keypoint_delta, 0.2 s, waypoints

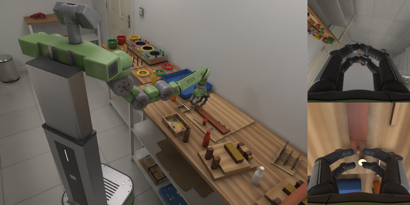R 345 915 1225, 1 100 -2, -86 0 -51, 17, tips 19 -17 130, 18 16 130, -18 16 130, -18 -16 130. L -683 698 1518, -3 71 71, -85 35 -39, 0, tips 18 8 146, 18 -5 146, -18 -7 146, -18 7 146. Base. Camera 961, 2 59 80, 100 -4 0

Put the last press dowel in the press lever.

R500488500495500499503500503t500501500i500501500m500501500r500500500 L500500500t500498499i500503498m500503499r500497498 B500500500
